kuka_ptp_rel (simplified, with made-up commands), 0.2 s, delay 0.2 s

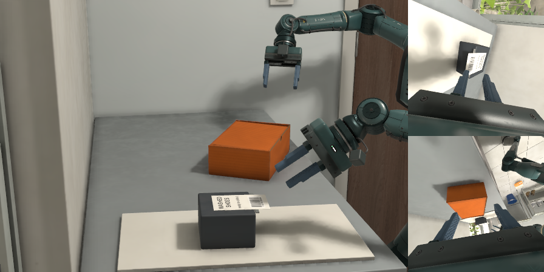R joints 112 57 -110 92 -42 67 -67, 491 -198 181, 1 66 -75, -100 0 -2, 80. L joints 120 114 -117 132 -134 55 -46, 410 483 144, 79 22 -57, 55 14 82, 32. Torso joints 327. Base. Camera 316 1696 600, 20 -93 -30, -98 -21 -1

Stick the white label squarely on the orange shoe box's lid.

R: PTP_REL {A1 -0.04, A2 -0.01, A3 0.00, A4 -0.05, A5 0.02, A6 0.00, A7 -0.05}
L: PTP_REL {A1 -1.17, A2 -1.32, A3 -5.69, A4 -1.88, A5 -6.58, A6 -4.58, A7 4.77}
